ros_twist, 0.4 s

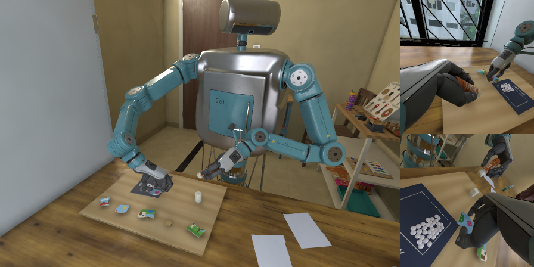R 479 -107 798, 0 1 -100, -45 89 1, 19, tips 16 22 107, 17 69 107, 6 44 67. L 364 31 877, 18 -72 -67, -97 -25 0, 16, tips 16 -30 124, 23 -61 125, 7 -61 125. Base. Camera 925 339 1299, -79 -48 -39, -53 85 3

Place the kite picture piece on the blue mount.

right_twist: {linear: {x: -0.038, y: -0.058, z: 0.000}, angular: {x: 0.00, y: 0.00, z: 1.23}}
right_gripper: {position: 0.017}
right_thumb: {thumb_x: 0.000, thumb_y: 0.000, thumb_z: 0.000}
right_index: {index_x: 0.000, index_y: 0.000, index_z: 0.000}
right_middle: {middle_x: 0.000, middle_y: 0.000, middle_z: 0.000}
left_twist: {linear: {x: 0.000, y: 0.000, z: 0.000}, angular: {x: 0.00, y: 0.00, z: 0.00}}
left_gripper: {position: 0.001}
left_thumb: {thumb_x: 0.000, thumb_y: 0.000, thumb_z: 0.000}
left_index: {index_x: 0.000, index_y: 0.000, index_z: 0.000}
left_middle: {middle_x: 0.000, middle_y: 0.000, middle_z: 0.000}
cmd_vel: {linear: {x: 0.000, y: 0.000}, angular: {z: 0.000}}
